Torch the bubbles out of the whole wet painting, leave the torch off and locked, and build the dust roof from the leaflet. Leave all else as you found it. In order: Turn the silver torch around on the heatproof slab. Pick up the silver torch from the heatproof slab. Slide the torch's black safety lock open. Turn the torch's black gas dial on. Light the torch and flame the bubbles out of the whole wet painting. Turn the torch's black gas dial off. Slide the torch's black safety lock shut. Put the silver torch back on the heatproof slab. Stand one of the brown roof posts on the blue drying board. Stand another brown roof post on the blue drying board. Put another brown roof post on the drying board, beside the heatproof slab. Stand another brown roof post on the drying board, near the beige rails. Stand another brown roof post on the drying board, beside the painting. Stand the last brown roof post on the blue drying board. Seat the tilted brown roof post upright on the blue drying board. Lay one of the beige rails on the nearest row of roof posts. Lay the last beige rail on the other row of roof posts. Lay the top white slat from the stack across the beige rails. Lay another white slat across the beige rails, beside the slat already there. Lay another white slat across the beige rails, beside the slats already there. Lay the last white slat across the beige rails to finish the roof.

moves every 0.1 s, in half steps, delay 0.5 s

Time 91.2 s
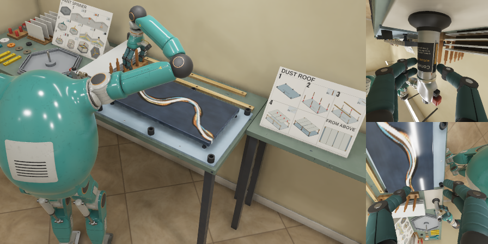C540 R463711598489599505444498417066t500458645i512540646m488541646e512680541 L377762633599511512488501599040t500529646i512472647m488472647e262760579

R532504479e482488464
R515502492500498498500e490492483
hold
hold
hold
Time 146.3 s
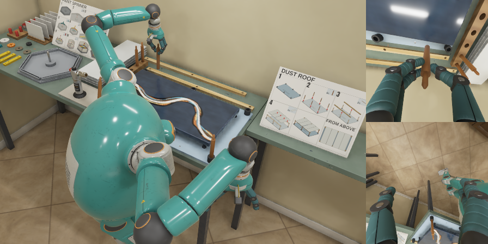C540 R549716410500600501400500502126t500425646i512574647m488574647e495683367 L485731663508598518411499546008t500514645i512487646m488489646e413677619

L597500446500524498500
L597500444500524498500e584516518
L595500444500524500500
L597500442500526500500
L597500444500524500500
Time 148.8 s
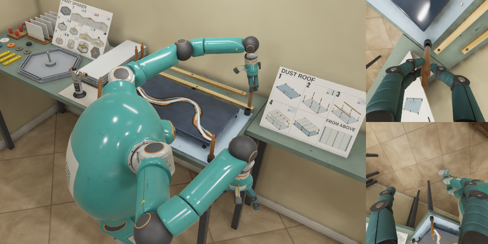C540 R549716410500600501400500502126t500425646i512574647m488574647e495684367 L598741598519598502489500599008t500514645i512488647m488489646e514696604

hold
L502506504496500502500
L503514506494500505500
L502522504494500505500
L502522504
L500520504
L500516502
L500510500
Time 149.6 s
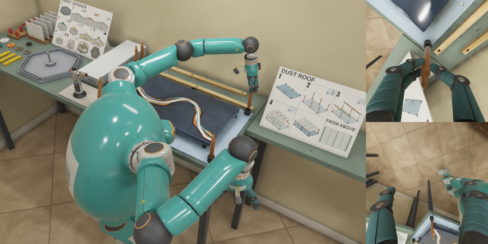C540 R549716410500600501400500502126t500425646i512574647m488574647e495683367 L598742599518598501489501599008t500514645i512488647m488489646e514697604

hold
hold
hold
hold
L500510500
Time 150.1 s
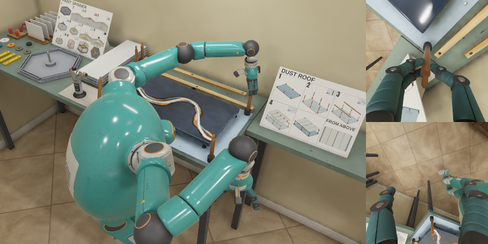C540 R549716410500600501400500502126t500425646i512574647m488574647e495684367 L599748600517599499489503599008t500514645i512488647m488489646e515699603

L500522500
L500528500
L500526500t500496499i500504499m500503499
L500516500t500499500i500501500m500501500
Lt500501500i500499500m500499500
Lt500502500i500498500m500498500
Lt500503500i500496500m500496500
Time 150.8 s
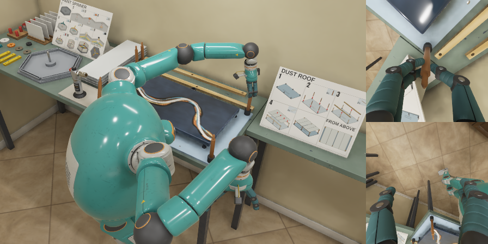C540 R549716410500600501400500502126t500425646i512574647m488574647e495684367 L599750599517599499489503599008t500514645i512488647m488489646e515701604

Lt500504500i500495500m500495500
Lt500506500i500493500m500492500
hold
Li500497500
hold
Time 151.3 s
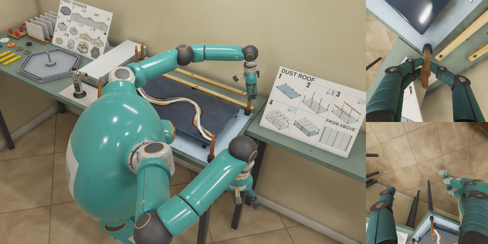C540 R549716410500600501400500502126t500425646i512574647m488574647e495683367 L599754599517599499489503599012t500516646i512486647m488488646e515702604

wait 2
L500486500
L500468500
L500440500
L498420500
L491418507500498502500
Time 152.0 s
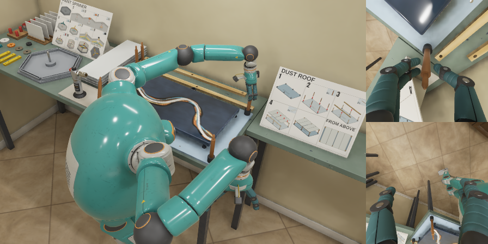C540 R549716410500600501400500502126t500425646i512574647m488574647e495684367 L599754599517599499489503599026t500522646i512479647m488479646e515703604

L477430516500494502500
L455456531500488500500
L430480547500484500500
L415496559500480500500
L410500561500478500500
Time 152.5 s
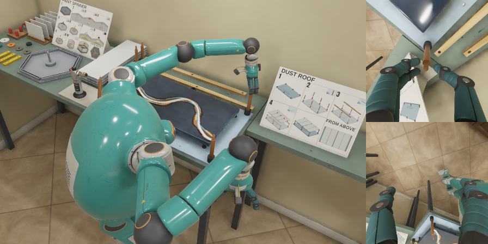C540 R549716410500600501400500502126t500425646i512574647m488574647e495684367 L599742599517599499489503599026t500522646i512479647m488479646e515696603

L408502561500476500500e408494563
L410504561500476502500
L408502563500476502500
L408504561500478500500
L408502561500478500500
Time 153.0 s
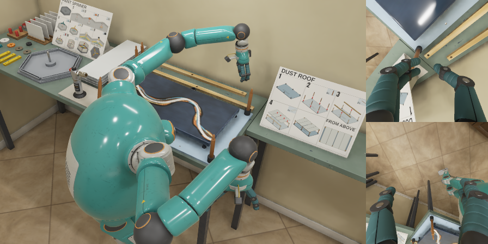C540 R549716410500600501400500502126t500425646i512574647m488574647e495684367 L584731609517599501477503597026t500522646i512479647m488479646e503692615

L408502561500478502500
L410500561500476502500
L408502563500476500500
L410502561500478500500
L408502561502478502500
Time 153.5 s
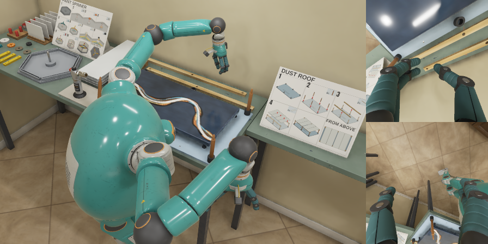C540 R550716410500600501400500502126t500425646i512574647m488574647e495683367 L559732626516599506456502590026t500522646i512479647m488479646e477690629

L408502561502476502500
L410502561500476500500
L408502561500478500500
L408502563500478500500
L408502561502476500500
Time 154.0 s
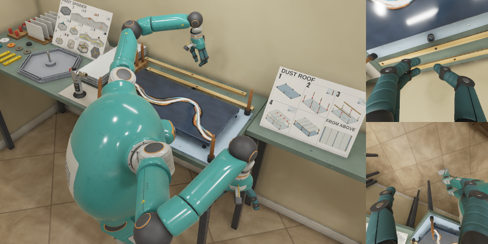C540 R549716410500600501400500502126t500425646i512574647m488574647e495683367 L534732643514599509438502578026t500522646i512479647m488479646e452688633

L408502561502476502500
L408502561500478502500
L408502563500478500500e460492480
L410500563502476500500e464496483
L410502561502476500500
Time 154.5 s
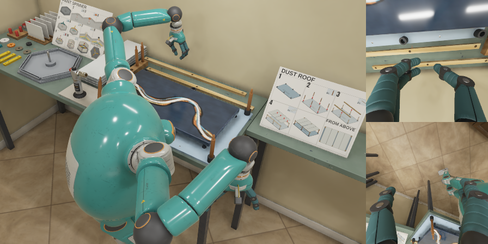C540 R549716410500600501400500502126t500425646i512574647m488574647e495683367 L508733660512598513422501563026t500522646i512479647m488479646e431683629

L408502561502476500500
L407504559500478502500
L408502561500478502500
L412502561502478500500
L425506552502480500500
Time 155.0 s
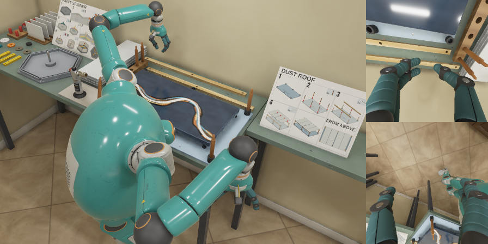C540 R550716410500600501400500502126t500425646i512574647m488574647e495683367 L485733676509598516411501546026t500522646i512479647m488479646e419679623

L441510538502484502500
L468516523500492502500
L489520509500496500500
L496514502
L498504500
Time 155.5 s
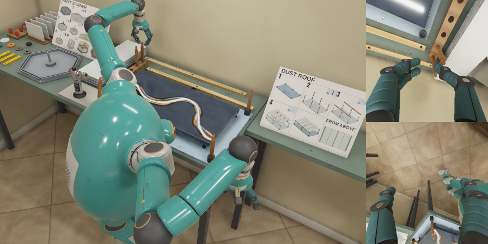C540 R549716410500600501400500502126t500425646i512574647m488574647e495683367 L458734694505598518403500524026t500522646i512479647m488479646e415678621

hold
hold
hold
hold
hold
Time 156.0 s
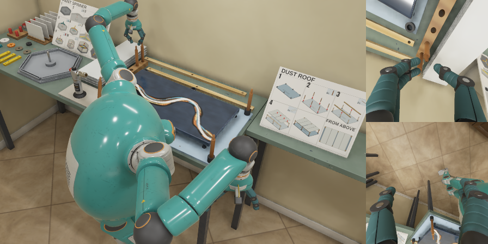C540 R550716410500600501400500502126t500425646i512574647m488574647e495683367 L449737700503598519401500516026t500522646i512479647m488479646e416678621

L500510500
L500522502
L500538504500502500500e500510504
L500550504e501512506
L500556502
L498554500
L500542500
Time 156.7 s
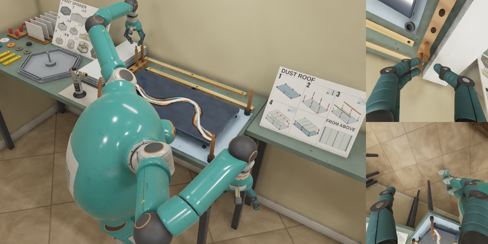C540 R549716410500600501400500502126t500425646i512574647m488574647e495683367 L449739700503598519401500516026t500522646i512479647m488479646e416678621

L500528500
L500514500
hold
hold
Lt500491500i500506500m500508501
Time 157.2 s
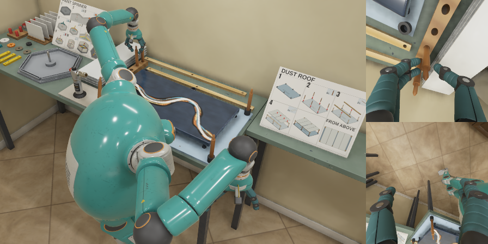C540 R549716410500600501400500502126t500425646i512574647m488574647e495683366 L449752700503598519401500517026t500522646i512479647m488479646e417681623

Lt500489500m500510501
Lt500494500i500506500m500505500
Lt500496499i500506499m500505499
Li500502499
Lt500494497i500503498m500505498
Lt500491497i500505498m500506498
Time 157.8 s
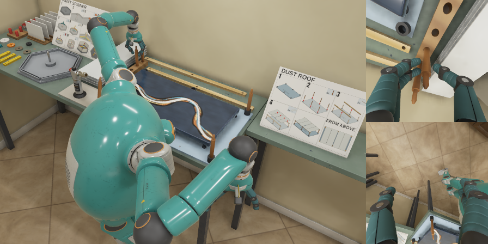C540 R549716410500600501400500502126t500425646i512574647m488574647e495683366 L449755700503598519401500517019t500518646i512481647m488482647e418681623

Lt500492497m500505498
Lt500495498m500503499
hold
hold
L500488500
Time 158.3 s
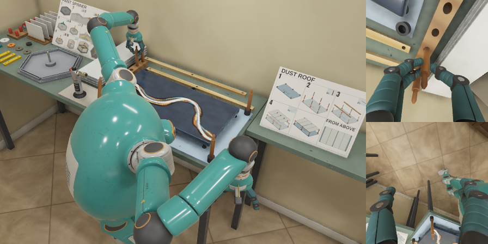C540 R549716410500600501400500502126t500425646i512574647m488574647e495683366 L449755701503598519401500517010t500513645i512485647m488488647e418681623

L500472500
L500456500
L500442500
L500428500
L504422496
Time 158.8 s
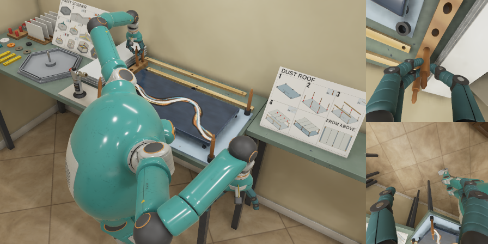C540 R549716410500600501400500502126t500425646i512574647m488574647e495683366 L449755701503598519401500517008t500512645i512485646m488489646e418681623

L515436486500504500500
L532458477500508500500
L554480461500514500500e494500497
L573494447500520500500e494502497
L585500439500524500500e498500498
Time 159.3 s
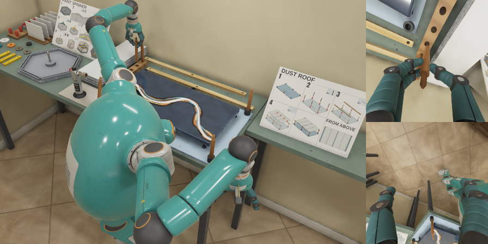C540 R549716410500600501400500502126t500425646i512574647m488574647e495683366 L449741701503598519401500517008t500512645i512485647m488489646e416679622

L586500437500524500500e504500502
L586500437500522500500e511502507
L586502437498522500500e515506511
L588500437498524498500
L588500437500524500500
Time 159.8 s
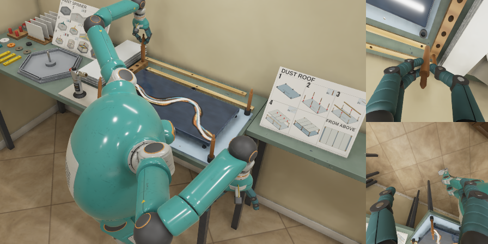C540 R549716410500600501400500502126t500425646i512574647m488574647e495683367 L461731692505598519404500527008t500512645i512485647m488489646e415678620

L586500437500524500500
L586500437500522500500
L586500437500522498500
L586500437498524498500
L586500435498524500500
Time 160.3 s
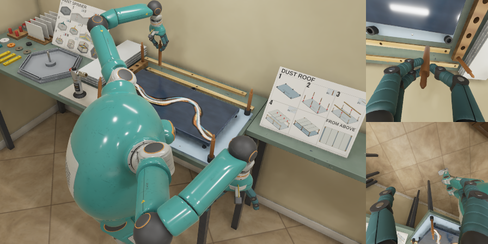C540 R549716410500600501400500502126t500425646i512574647m488574647e495683367 L487732673509598517413500549008t500512645i512485647m488489646e418679622

L586500437500522500500
L583502442500522500500
L575508446500520500500
L554526461500514498500
L532542477500510498500
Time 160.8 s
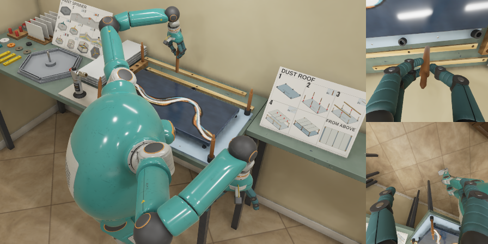C540 R549716410500600501400500502126t500425646i512574647m488574647e495683367 L511732656513598514426500567008t500512645i512485647m488489646e430682628

L513542491
L504532498
L500518500
hold
hold
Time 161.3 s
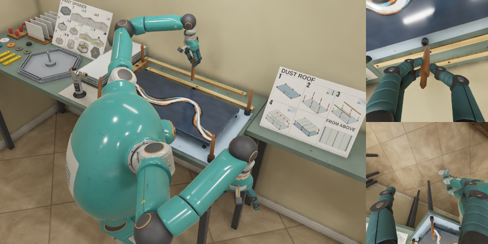C540 R550716410500600501400500502126t500425646i512574647m488574647e495683367 L529734642515598512438500578008t500512645i512485647m488489646e446687633

hold
hold
hold
hold
L498508502496500500500e502494498
L498516504492500501500
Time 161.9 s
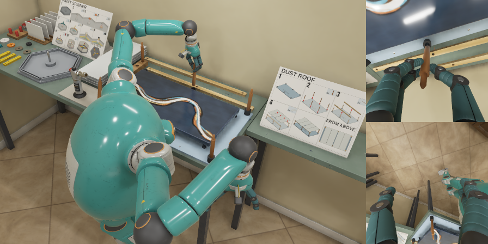C540 R549716410500600501400500502126t500425646i512574647m488574647e495683367 L531741641516598512439500580008t500512645i512485647m488489646e447689633

L501520506492500501500
L498524504
L500522502498500500500
L500516500
L500510498
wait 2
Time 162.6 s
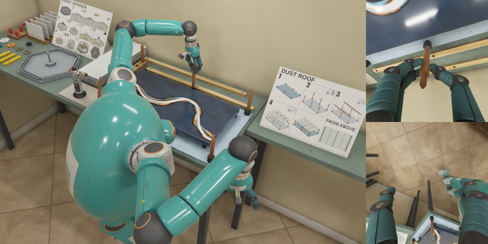C540 R549716410500600501400500502126t500425646i512574647m488574647e495683367 L530743642515598508439503579008t500512645i512485647m488489646e447689633

hold
hold
L500510502
L500522502m500504498
L500528500
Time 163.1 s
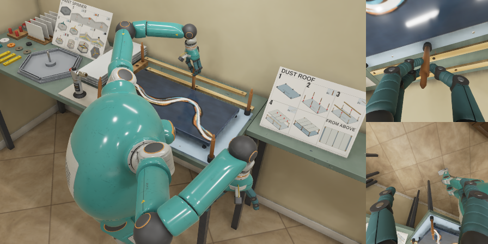C540 R549716410500600501400500502126t500425646i512574647m488574647e495683367 L530748642515599507439504579008t500512645i512485647m488489646e447690633

L500526500t500497499i500504499m500503499
L500516500t500499500i500501500m500501500
Lt500501500i500499500m500499500
Lt500502500i500498500m500497500
Lt500503500i500496500m500496500
Lt500504500i500495500m500495500
Lt500507500i500494500m500493500
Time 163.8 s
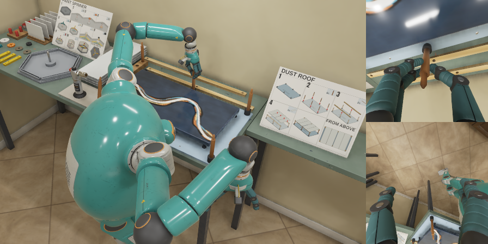C540 R549716410500600501400500502126t500425646i512574647m488574647e495683367 L530753642515599507439504579008t500512645i512485647m488489646e447691633

Li500497500
Li500499500
Lt500502500
hold
hold
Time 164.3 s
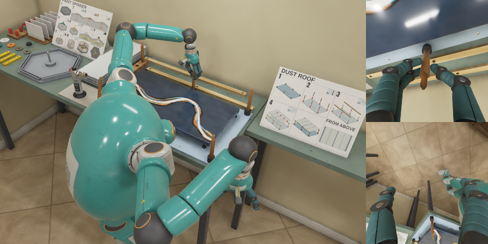C540 R549716410500600501400500502126t500425646i512574647m488574647e495683367 L530754642515599507439504579014t500515645i512482647m488486646e447691633

hold
L500488500
L500470500
L500444500
L498424500
